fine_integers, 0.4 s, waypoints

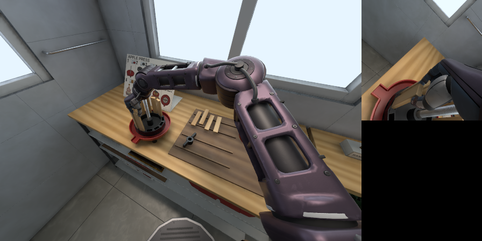R 537 175 178, 0 1 -100, 47 88 1, 12, tips 11 21 105, 12 56 106, 6 37 56, -8 35 50, -18 34 46. Base. Camera 133 -4 527, 71 -3 -70, -4 -100 0
53715,17530,17786,-7678,-30414,-112,1220,1096,2143,10524,1245,5593,10565,577,3653,5647,-828,3482,5049,-1796,3359,4619,0,0,0

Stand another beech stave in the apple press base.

54063,18309,17797,-9245,-30000,-137,0,1396,2943,10324,1337,5066,10445,569,3691,5594,-836,3484,5037,-1766,3358,4640,4,28,-1
